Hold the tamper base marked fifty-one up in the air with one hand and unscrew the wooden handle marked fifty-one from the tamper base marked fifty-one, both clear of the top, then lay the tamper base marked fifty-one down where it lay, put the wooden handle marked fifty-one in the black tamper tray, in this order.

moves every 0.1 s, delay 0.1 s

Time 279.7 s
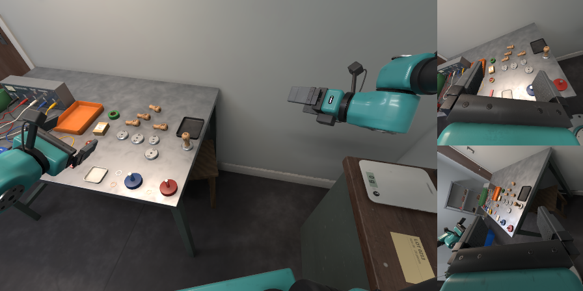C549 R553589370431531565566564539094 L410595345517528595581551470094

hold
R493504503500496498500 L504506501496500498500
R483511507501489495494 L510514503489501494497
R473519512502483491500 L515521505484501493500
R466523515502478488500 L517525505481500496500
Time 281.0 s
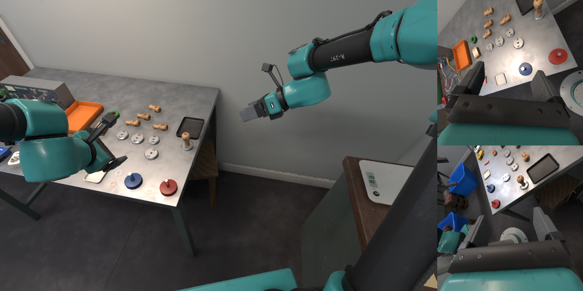C549 R521611384419556515540536584080 L423616351506567574564555446088

R484511507503490495497 L505507505499495503497
R478516509504487493500 L505508508501492501500
R470521513505483490500 L508510512505489499500
R466524514506481489496 L510509515507488498500
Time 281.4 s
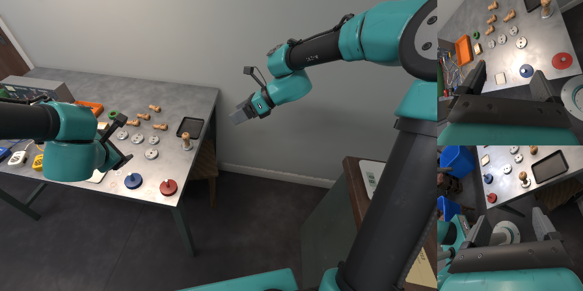C549 R513616387422562505529529591077 L425619354498566575567557452084

R465525514507480489500 L513507517510488496500
R464526515508479489500 L515506519514489493500
R462527516508479488496 L518505521517491490495
R461528516508479488500 L521504522519494485500
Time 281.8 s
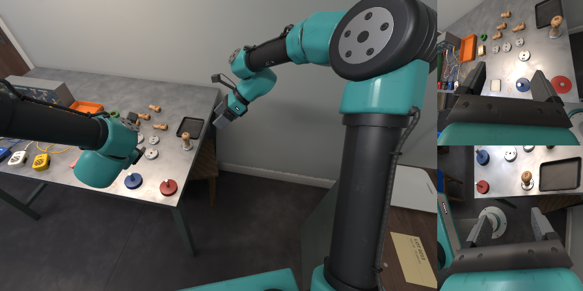C549 R498627393434575490504517599073 L430622361488555583577558473084

R460528516509479488496 L524503522520496481500
R461527516510480488500 L528502520520499476500
R460528516510480488500 L531502519520503471500
R463525515509481489500 L530501516518505470497
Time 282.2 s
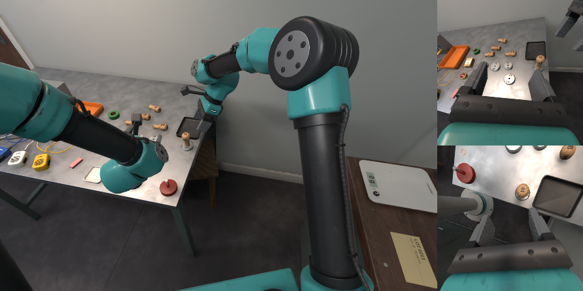C549 R479641401457588482470505595065 L442623372497528596594533493079

R470520512508485491500 L525502512514506473500
R479513508506490494500 L517501507509505479500
R490507504503495497500 L508500503504503490500
R496503501
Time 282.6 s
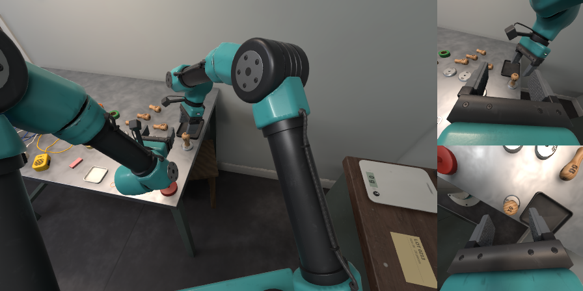C549 R468648405471594484453501588065 L451623376510510599599502490076

L501501501
hold
L500500500
hold
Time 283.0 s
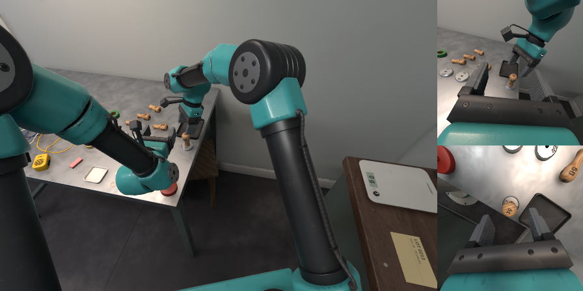C549 R467649406472595484451500587065 L452624377511509599599500489076

R500500501
hold
R500500500
R500502499500500500496
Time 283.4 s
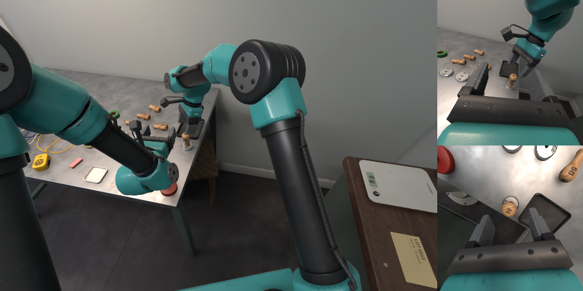C549 R467649406472595484451500587065 L452624377511509599599500489076

R500506499
R500512499500500500494
R500518498
R498522497500500500496
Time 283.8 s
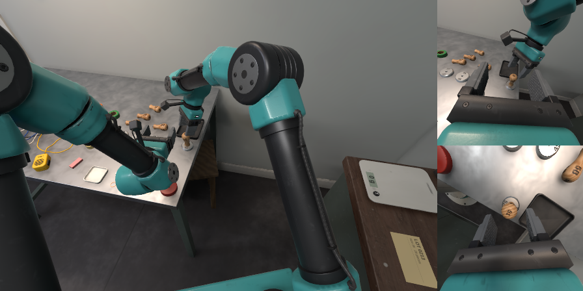C549 R467653405472595484451500587056 L452624377511509599599500489076

R496521497
R495518497
R496513498
R498508498
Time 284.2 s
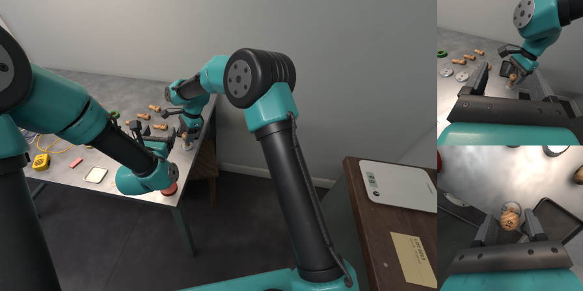C549 R465661404472595484451500587052 L452624377511509599599500489076

hold
hold
R500500500500500500470
hold
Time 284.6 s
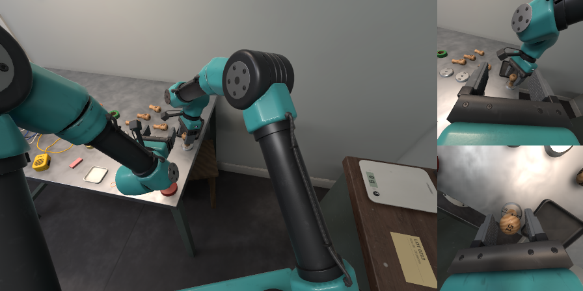C549 R465663404472595484451500587051 L452624377511509599599500489076

hold
hold
hold
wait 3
R500496500 L502502502502500500500
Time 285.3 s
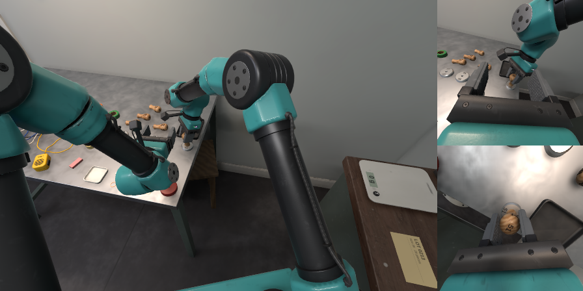C549 R465663404472595484451500587032 L452624377511509599599500489076

R500490500 L505504504503500500500
R500480501 L508508507506500499500
R500472501 L511511510509500499500
R500464501 L513513513510500499500
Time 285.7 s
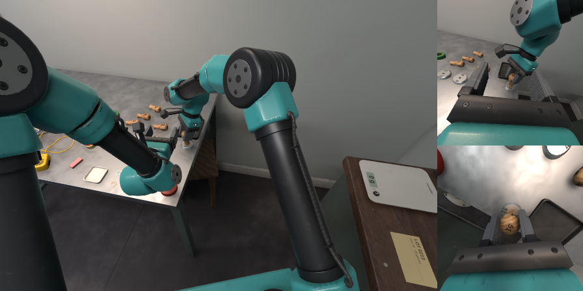C549 R465658404472595484451500587032 L454625379511504599599500489076

R500460500 L515513513510500499500
R500455500 L515513513511500499500
R500454500 L514512514510500499500
R500455501 L511509517508500499500
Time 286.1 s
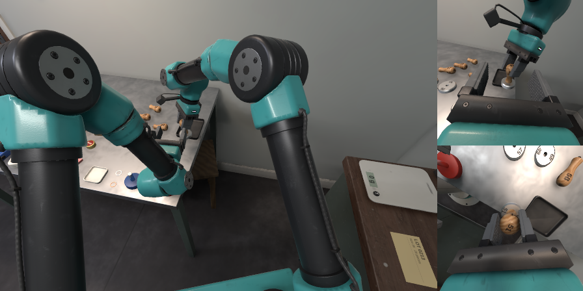C549 R465642404472595484452500587032 L460631384511488599599500489076

R500460501 L509505520506500499500
R499472500 L506501517
R499482500 L503499512
R500492500 L501498507500500500500
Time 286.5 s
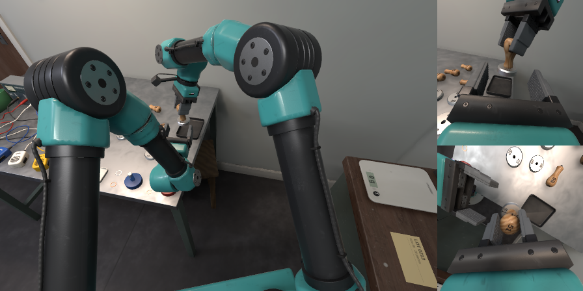C549 R465625404472595484452500587032 L464633392511479597599500489076

R500496500
hold
hold
hold
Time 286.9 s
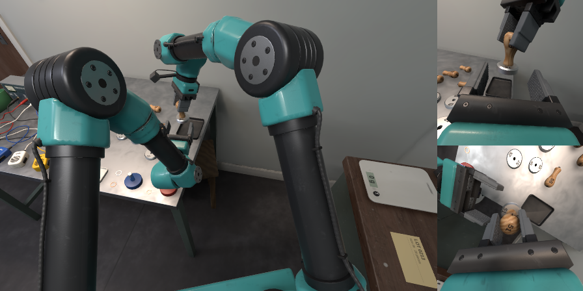C549 R465623404472595484451500587032 L465633394511479597599500489076

L500500504500500500497
L500499508500500500494
L500497513
L500496517500500500496
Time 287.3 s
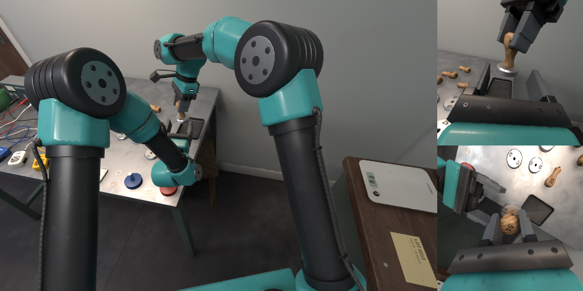C549 R465623404472595484451500587032 L465632396511479597599500489070

L501496519
L502496518
L502497514
L501499508
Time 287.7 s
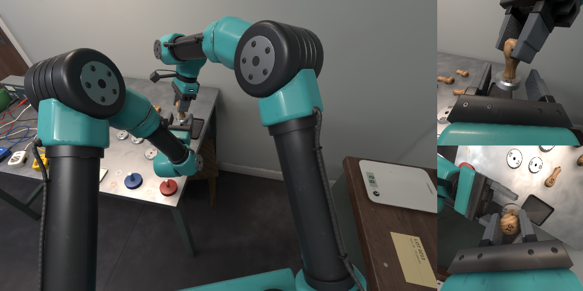C549 R465623404472595484451500587032 L465631404511479597599500489066

L500499504
hold
hold
L500500500500500500474
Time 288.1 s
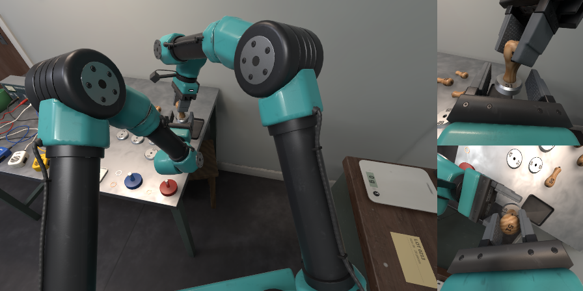C549 R465623404472595484451500587032 L465630406511479597599500489066

hold
hold
hold
hold
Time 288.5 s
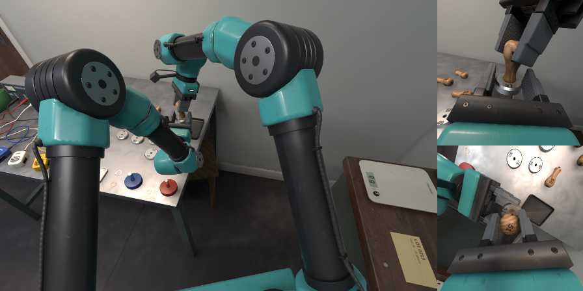C549 R465623404472595484451500587032 L465630406511479597599500489051

hold
R501500500502485498500
R501500500504469495500
R501500500506457494500
R501500500508451494500
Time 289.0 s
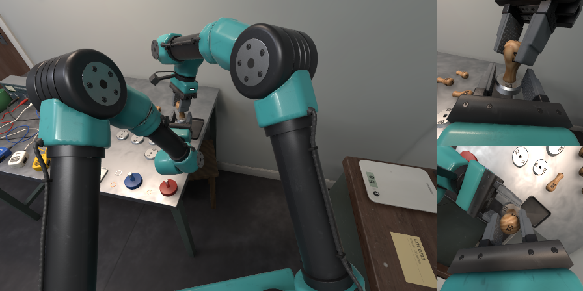C549 R465623404476595482439500579032 L465630406510479597599500489051

R501500500509448496500
R501500500510448497500
R501500501511449499500
R501500501510448501500
